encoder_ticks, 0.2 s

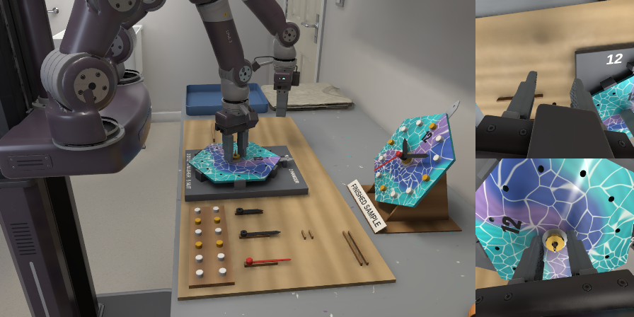R joints -35 29 31 97 1 23 -87, 365 24 72, 0 1 -100, -86 -51 0, 34. L joints 0 40 15 81 0 44 -18, 526 192 130, 0 0 -100, -30 -95 0, 51. Torso joints 719. Base. Camera 262 -889 530, 11 88 -46, 99 -12 0
1652,2375,2399,3154,2056,2309,1062,34,2053,2501,2222,2971,2052,2545,1841,51,719,0,0,2048

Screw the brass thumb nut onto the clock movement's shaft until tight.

1651,2371,2403,3156,2050,2305,734,34,2053,2501,2222,2972,2052,2545,1841,51,719,0,0,2048
